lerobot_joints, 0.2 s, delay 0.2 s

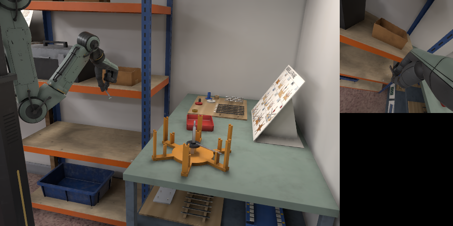R joints 37 -3 144 20 -105 -9, 427 -139 146, 6 11 -99, 97 -24 3, 0, tips 20 46 148, 22 66 150, 8 54 76, -13 51 67. Torso joints 659. Base. Camera -738 -805 470, 91 26 -32, 29 -96 3
{"j1.pos": 36.6, "j2.pos": -3.1, "j3.pos": 144.5, "j4.pos": 20.3, "j5.pos": -105.4, "j6.pos": -8.8, "grip.pos": 0, "thumb_x.pos": 19.9, "thumb_y.pos": 46.2, "thumb_z.pos": 148.4, "index_x.pos": 21.9, "index_y.pos": 66.3, "index_z.pos": 150.1, "middle_x.pos": 8.2, "middle_y.pos": 54.2, "middle_z.pos": 76.2, "ring_x.pos": -13.5, "ring_y.pos": 51.4, "ring_z.pos": 67.2, "t1.pos": 658.7, "forward.pos": 0.0, "left.pos": 0.0, "turn_left.pos": 0.0}

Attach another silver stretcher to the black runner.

{"j1.pos": 36.7, "j2.pos": -3.1, "j3.pos": 144.5, "j4.pos": 20.4, "j5.pos": -105.3, "j6.pos": -8.8, "grip.pos": 0, "thumb_x.pos": 22.3, "thumb_y.pos": 58.3, "thumb_z.pos": 144.3, "index_x.pos": 23.7, "index_y.pos": 53.9, "index_z.pos": 145.6, "middle_x.pos": 8.2, "middle_y.pos": 53.3, "middle_z.pos": 76.7, "ring_x.pos": -13.4, "ring_y.pos": 50.6, "ring_z.pos": 67.8, "t1.pos": 658.7, "forward.pos": -61.7, "left.pos": -6.2, "turn_left.pos": 12.2}
